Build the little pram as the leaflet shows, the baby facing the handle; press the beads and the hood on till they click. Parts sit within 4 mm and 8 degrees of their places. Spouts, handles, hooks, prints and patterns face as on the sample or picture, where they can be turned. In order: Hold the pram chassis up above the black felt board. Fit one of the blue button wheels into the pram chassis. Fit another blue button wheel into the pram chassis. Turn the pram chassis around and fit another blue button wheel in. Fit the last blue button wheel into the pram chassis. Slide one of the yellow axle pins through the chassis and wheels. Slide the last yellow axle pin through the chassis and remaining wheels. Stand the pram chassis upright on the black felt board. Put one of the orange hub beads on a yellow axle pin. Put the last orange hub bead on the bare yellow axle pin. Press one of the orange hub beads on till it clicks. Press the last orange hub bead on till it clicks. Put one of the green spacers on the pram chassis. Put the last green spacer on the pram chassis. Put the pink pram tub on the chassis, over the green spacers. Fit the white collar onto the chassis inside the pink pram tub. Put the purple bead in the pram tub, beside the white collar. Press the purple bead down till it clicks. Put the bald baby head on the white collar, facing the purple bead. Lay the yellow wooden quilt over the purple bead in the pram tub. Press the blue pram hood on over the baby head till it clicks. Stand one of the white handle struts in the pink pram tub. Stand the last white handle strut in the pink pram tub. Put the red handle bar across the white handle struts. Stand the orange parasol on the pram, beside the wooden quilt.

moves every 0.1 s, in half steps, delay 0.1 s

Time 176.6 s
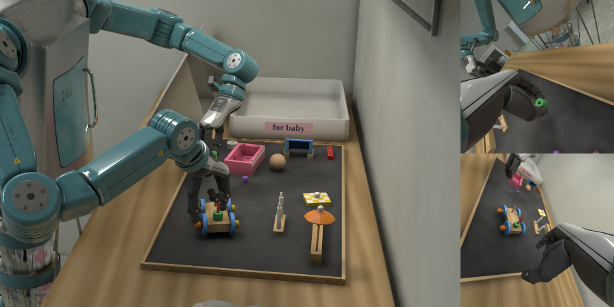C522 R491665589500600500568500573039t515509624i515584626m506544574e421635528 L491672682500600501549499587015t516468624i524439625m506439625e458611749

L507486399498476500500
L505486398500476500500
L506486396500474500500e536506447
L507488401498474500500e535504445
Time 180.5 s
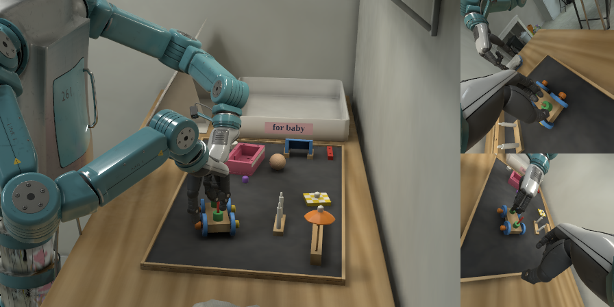C522 R491665589500600500568500573039t515509624i515584626m506544574e421635528 L494673641501600500516500599028t515475625i524432625m506432626e469618729

L509432554e494458546
L513444578501498502500e481462559
L516456593
L517460597
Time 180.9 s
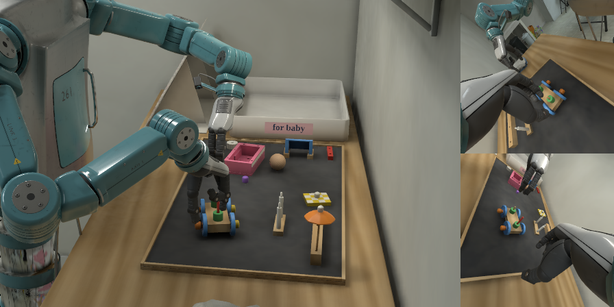C522 R491665589500600500568500573039t515509624i515584626m506544574e421635528 L496661657501600500515500599028t515475625i524432625m506432626e466610741

L518460598500498500500
L518462600
L518462600
L517462597501498502500
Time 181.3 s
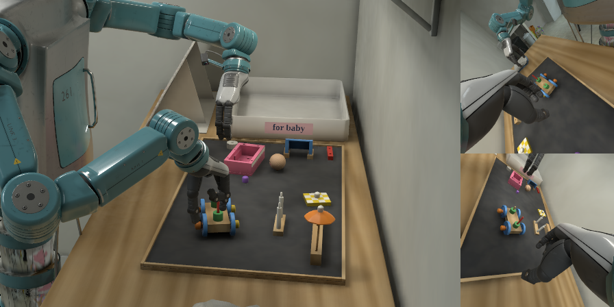C522 R491665589500600500568500573039t515509624i515584626m506544574e421635528 L500653676501600500515500599028t515475625i524432625m506432626e459605750

L516464591
L513472571e478474523
L510480550
L506490526
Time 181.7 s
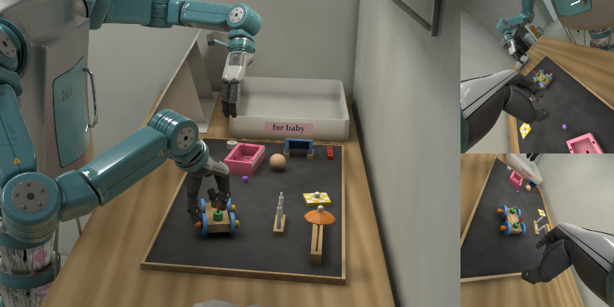C522 R491665589500600500569500573039t515509624i515584626m506544574e421635528 L503645694500600500514500599028t515475625i524432625m506432626e452599758

hold
hold
hold
hold
B500499505
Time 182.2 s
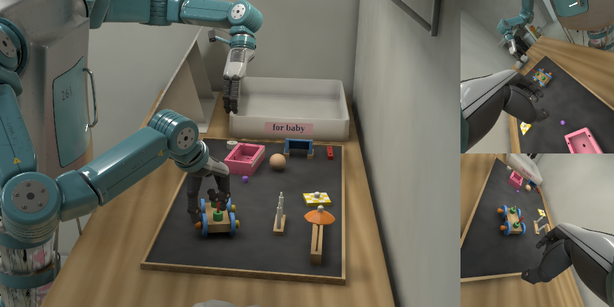C522 R491665589500600500568500573039t515509624i515584626m506544574e421635528 L503645695500600500514500599028t515475625i524432625m506432626e452599758

B500494518
B501488535
B501483550
B501481558
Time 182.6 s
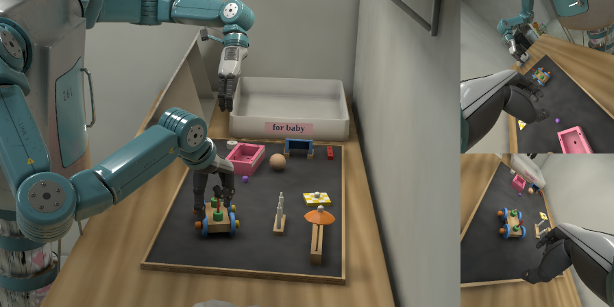C522 R496665595500600500561500579039t515509624i515584626m506544574e431635528 L497645702500600501504499600028t515475625i524432625m506432626e440599759

B501480558
B502483552
B501487539
B500493521
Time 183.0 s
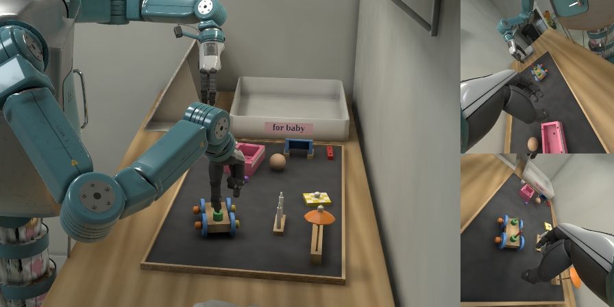C522 R501665605500600500548500588039t515509624i515584626m506544574e448635529 L486645711500600501488499599028t515475625i524432625m506432626e420599759

hold
hold
hold
hold
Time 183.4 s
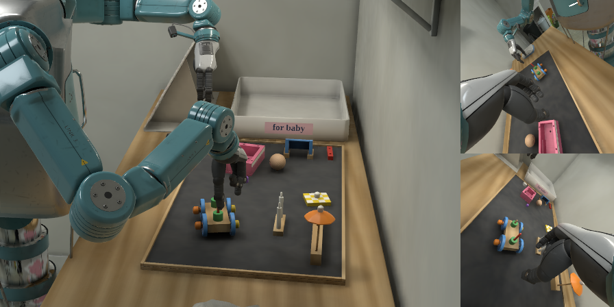C522 R501665606500600500547500588039t515509624i515584626m506544574e449635529 L485645711500600500487500599028t515475625i524432625m506432626e419599759

hold
L505506503500494500500t500501500i500498500m500498500
L511512504500486500500t500507500i500493500m500493500
L518522508500476500500t500512500i500487500m500487500
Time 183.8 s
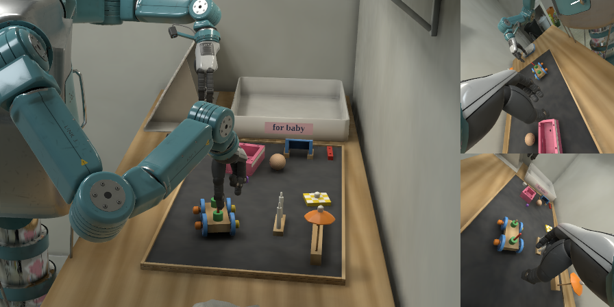C522 R501665606500600500547500588039t515509624i515584626m506544574e449635529 L486646712500600501484499599030t515475625i524431625m506431626e419599759

L526528510500468500500t500516500i500484500m500484500
L530532512500464500500t500518500i500483500m500483500
L531532511500462500500t500517500i500484500m500484500
L531532511501462498500
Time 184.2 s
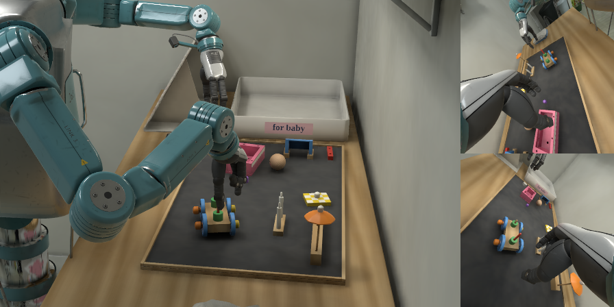C522 R501665606500600500547500588039t515509624i515584626m506544574e449635529 L492653714499600500458499591073t515497625i524409626m506409626e418601759

L530532512499462497500
L530532512499462497500
L530532512500464500500
L531534511500464500500
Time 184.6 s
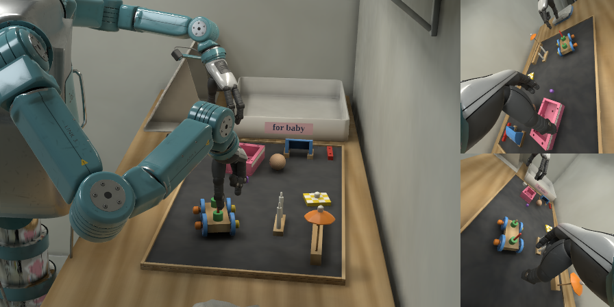C522 R501665606500600500547500588039t515509624i515584626m506544574e449635529 L498659717500600500437500577084t515503625i524404626m506404626e417603758

L531532511501462498500
L530532512501462498500
L530532512500464500500
L532532513500464500500e514508492
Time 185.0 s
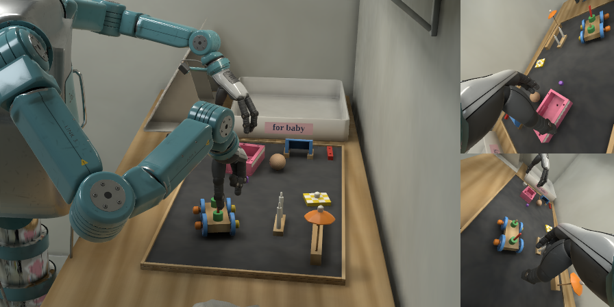C522 R501665606500600500547500588039t515509624i515584626m506544574e449635529 L505667719499600500416499554084t515503625i524404626m506404626e420606757

L530534512501462498500e514508492
L526542510501466498500
L521552507500472500500
L513544505500484500500
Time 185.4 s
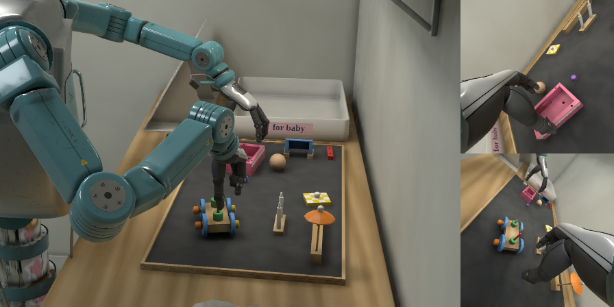C522 R501665606500600500547500588039t515509624i515584626m506544574e449635529 L511676722500600500405500532084t515503625i524404626m506404626e423609754

L505528503
L500514500
hold
hold
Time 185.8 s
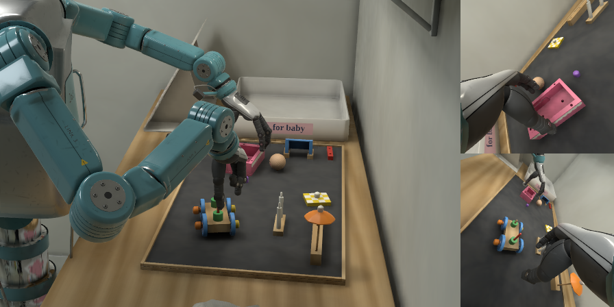C522 R501665606500600500547500588039t515509624i515584626m506544574e449635529 L512680722500600500405500530084t515503625i524404626m506404626e424611753

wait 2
L500518500
L501536498498500499500
L501540498
L500532500
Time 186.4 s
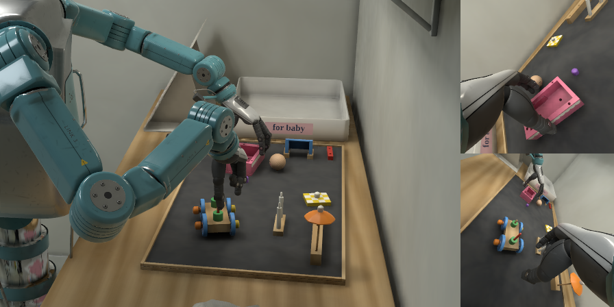C522 R501665606500600500547500588039t515509624i515584626m506544574e449635529 L512685722500600500405500530084t515503625i524404626m506404626e425614751

L500520500
hold
L500500500
Lt500499500i500502500m500502500
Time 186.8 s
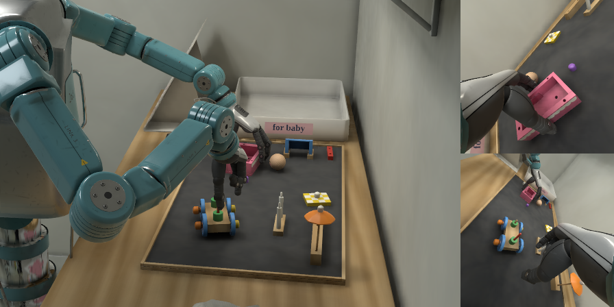C522 R501665606500600500547500588039t515509624i515584626m506544574e449635529 L512689722500600500405500530084t515503625i524404626m506404626e425615751

Lt500497500i500504500m500504500
hold
Lt500497500i500504500m500504500
Lt500498500i500504500m500504500
Lt500497500i500504500m500504500
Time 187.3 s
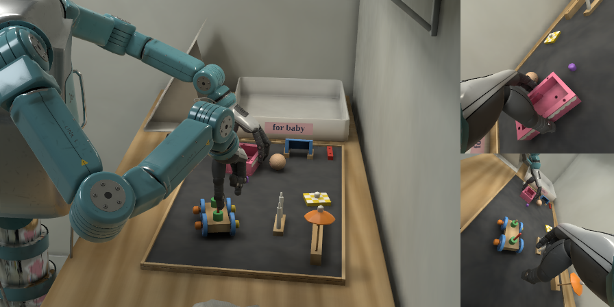C522 R501665606500600500547500588039t515509624i515584626m506544574e449635529 L512689722500600500405500530076t515499625i524409626m506409626e425615751

Li500504500m500505500
Lt500501500i500504500m500505500
Lt500497500i500501500m500502499
Lt500484500i500505500m500505499
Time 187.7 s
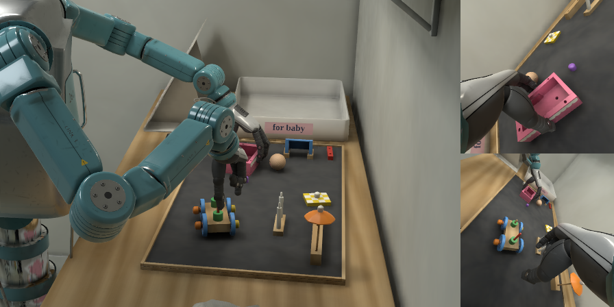C522 R501665606500600500547500588039t515509624i515584626m506544574e449635529 L512689722500600500405500530072t515499625i524413626m506413626e425615751

Lt501473499i499509500m500509498
Lt501473499i499511500m500512498
Lt501473498i499514499m500514498
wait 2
Lm500514498
hold
R500500496 L500498500
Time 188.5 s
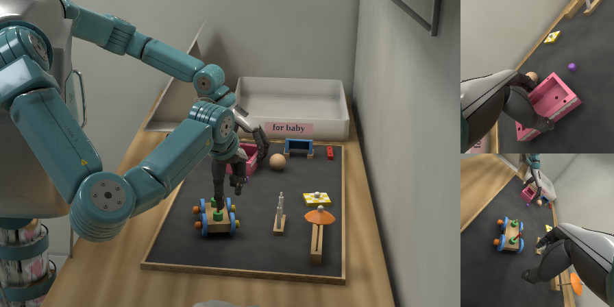C522 R501665606500600500547500588039t515509624i515584626m506544574e449635529 L512689722500600500405500530068t515496625i524413625m506413625e425615751

R502500469 L500488500
R504500440 L499474497
R505500427500498500500 L497456489501498498500
R504502431 L495444476500496500500
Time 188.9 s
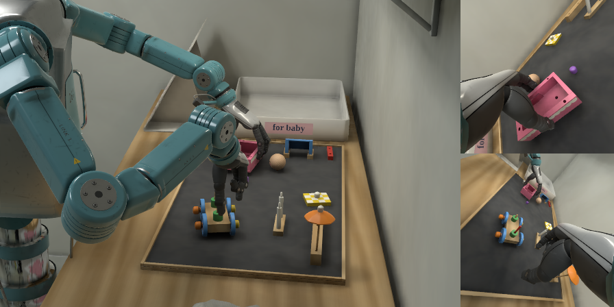C522 R502665597500600500547500588039t515509624i515584626m506544574e447633524 L512685721500600500405501530068t515496625i524413625m506413625e425614751

R503502458 L491450447500494500500
R502500485 L485464420500490500500
L482474407500488500500e519508488
L483476405500488500500
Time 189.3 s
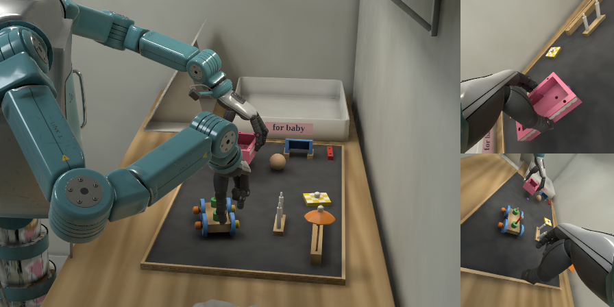C522 R502665590500600500546500589039t515509624i515584626m506544574e443629518 L509676708501600500403501524068t515496625i524413625m506413625e424613752

L483476405499488502500
L482478402499488502500
L482478402500488500500
L481476404500488500500t502473498
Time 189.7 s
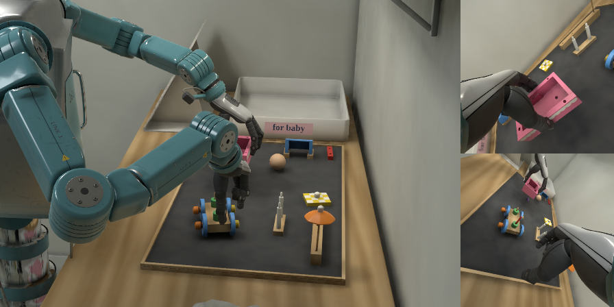C522 R502665590500600500546500589039t515509624i515584626m506544574e443630518 L505670685500600500401500514068t515496625i524413625m506413625e433618744

L481476404500488500500e548520447
L483476405500488500500e551516439
L483478405500488500500e550518432
L481478404499488502500e550518425
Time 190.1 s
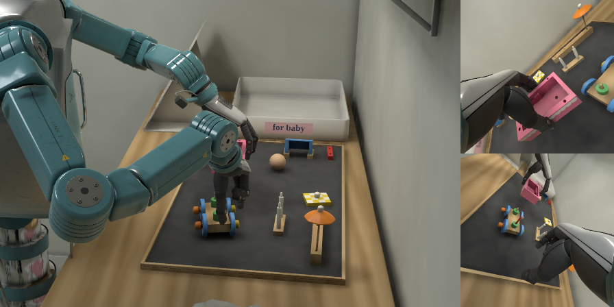C522 R502665590500600500546500589039t515509624i515584626m506544574e443629518 L501665664501600500400501504068t515496625i524413625m506413625e443622732

L481478404499488502500e547516416
L483476405500488500500e543510412
L483478405500488500500e539506407
L482482407500490500500e533506406
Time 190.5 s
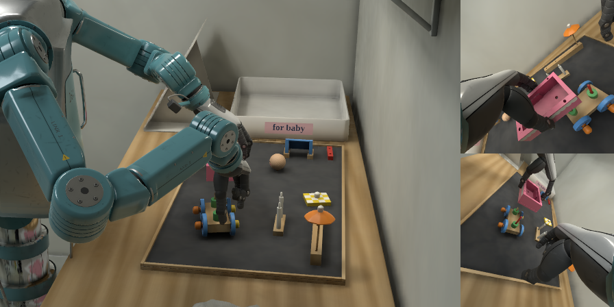C522 R502665590500600500546500589039t515509624i515584626m506544574e443629518 L497661646500600500400500496068t515496625i524413625m506413625e451624718

L485498425500492500500e521508422
L490516448500494500500
L494524474
L498520492
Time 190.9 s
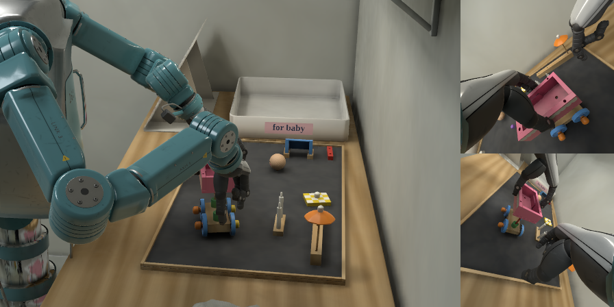C522 R502665590500600500546500589039t515509624i515584626m506544574e443630518 L494662632500600500400500490068t515496625i524413625m506413625e455627700

L500510500
hold
L500500500
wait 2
L502504501
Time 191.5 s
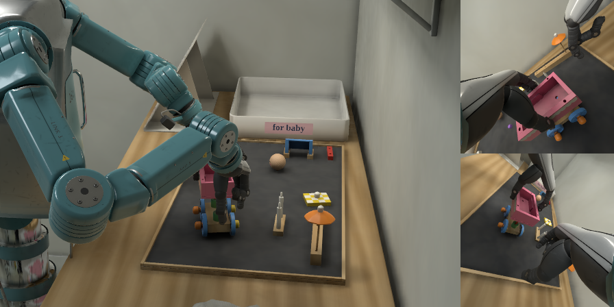C522 R502665590500600500546500589039t515509624i515584626m506544574e443630518 L494664631500600500400500491068t515496625i524413625m506413625e455628700

L503506499502500501500
L503510499
L500514500
L500524500
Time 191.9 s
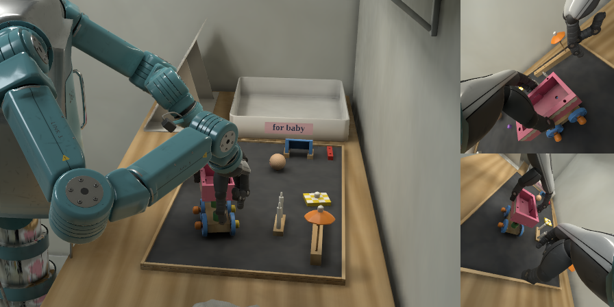C522 R502665590500600500546500589039t515509624i515584626m506544574e443630518 L495666632500600501400500491068t515496625i524413625m506413625e454628700

L500530500
L500530500
L500526500
L500522500
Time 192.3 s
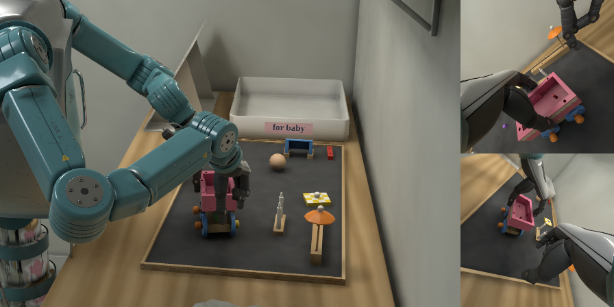C522 R502665590500600500546500589039t515509624i515584626m506544574e443630518 L495672631500600501400500491068t515496625i524413625m506413625e453630700

L500518500
L500514500
L500510500t501480499i499510500m499510499
Lt500493500i500503500m500504500
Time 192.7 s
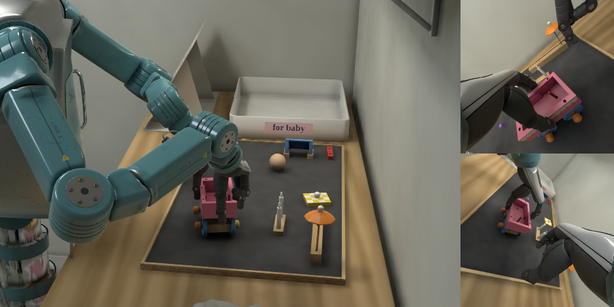C522 R502665590500600500546500589039t515509624i515584626m506544574e443630518 L495676631500600501400500491068t515496625i524413625m506413625e451632700

Lt500501500i500499500m500499500
Lt500501500i500499500
Lt500501500i500498500m500498500
Lt500501500i500498500m500498500
Lt500503500i500496500m500496500
hold
Li500496500m500496500
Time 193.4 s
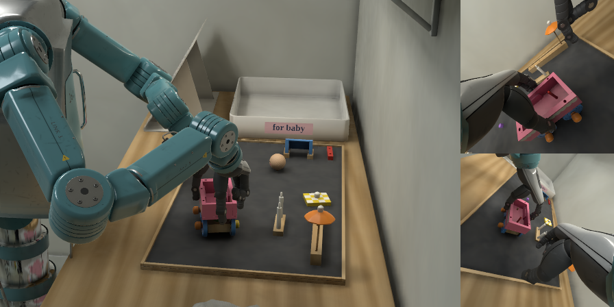C522 R502665590500600500546500589039t515509624i515584626m506544574e443630518 L495676631500600500400500491076t515500625i524409625m506409625e451632700

Li500497500m500497500
hold
hold
hold
L500484500
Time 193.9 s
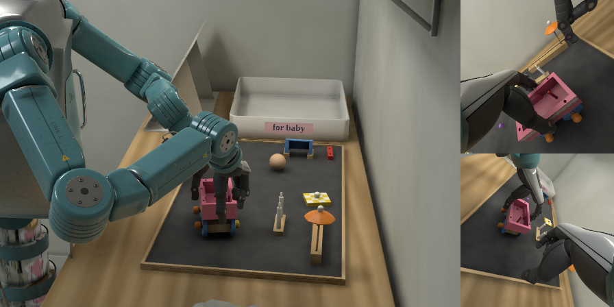C522 R502665590500600500546500589039t515509624i515584626m506544574e443630518 L495676631500600500400500491082t515502625i524405625m506405625e451632700

L500468500e512482500
L500460500
L502460501
L500476500
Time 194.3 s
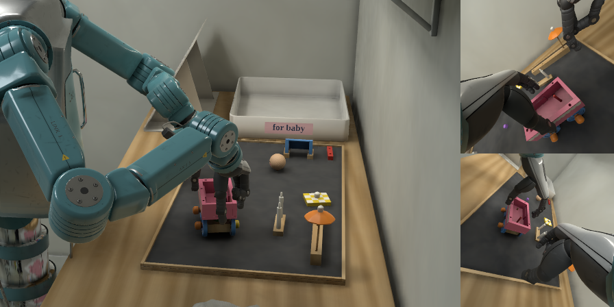C522 R502665590500600500546500589039t515509624i515584626m506544574e443629518 L495669631500600500400500490082t515502625i524405625m506405625e453629700

L500492500
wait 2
Lm500501500
Lt500503500i498497500m499514498
Lt500506500i495493500m498539481
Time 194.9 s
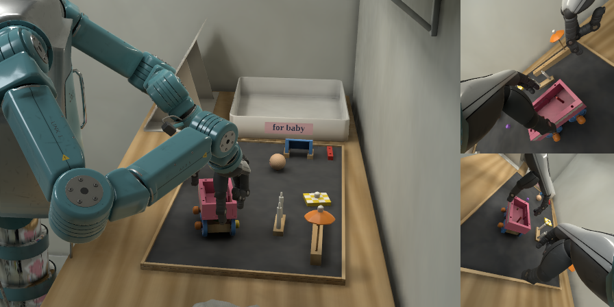C522 R502665590500600500546500589039t515509624i515584626m506544574e443629518 L495667632500600500400500491081t515502625i524404625m506409625e454628700

Lt500509499i493491499m499546463
Lt500507498i493494498m501532457
Lm501514472
hold
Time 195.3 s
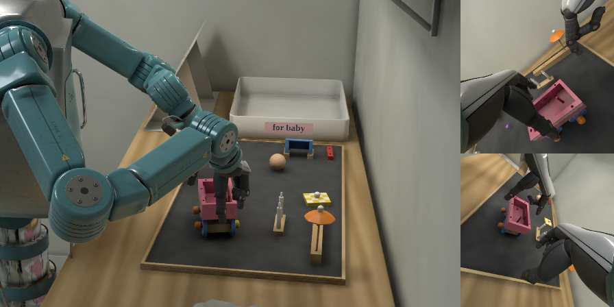C522 R502665590500600500546500589039t515509624i515584626m506544574e443629518 L495667632500600500400500491070t515511623i516397625m506455581e454628700

Li500497499m501501493
hold
hold
Lm500500499
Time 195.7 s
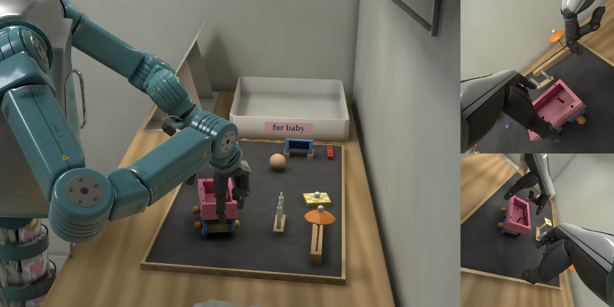C522 R502665590500600500546500589039t515509624i515584626m506544574e443629518 L495667631500600500400500491071t515512623i515395624m507456574e454628700

R501500498 L501500503t500492502i500503501
R500500484 L501500514500498500500t500486501i500509501
R498500467 L502500533t500483501i500512501
R499500444 L504502562t500487500i500512500
R500500431 L507504585500498500500t500488500i500511500
